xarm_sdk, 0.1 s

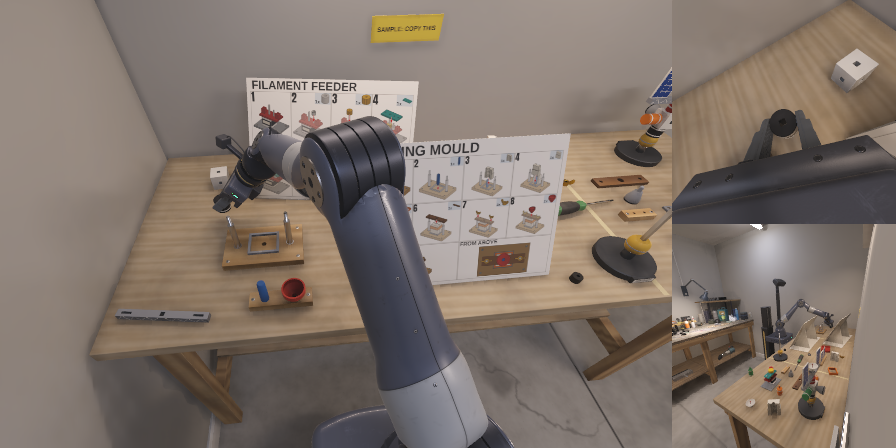R 623 370 969, 18 66 -73, 97 -25 2, 34. Base. Head -5 47. Camera 21 148 1510, 68 -6 -73, -9 -100 0
arm.set_servo_cartesian([623.2, 370.0, 968.8, 178.8, -42.8, 76.6])
arm.set_gripper_position(264)
base.move(0.0, 0.0, 0.0)
head.move(-5.0, 47.0)

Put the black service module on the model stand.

arm.set_servo_cartesian([643.2, 333.2, 1022.3, 175.1, -44.7, 75.7])
arm.set_gripper_position(0)
base.move(0.0, 0.2, 0.0)
head.move(-4.9, 47.0)
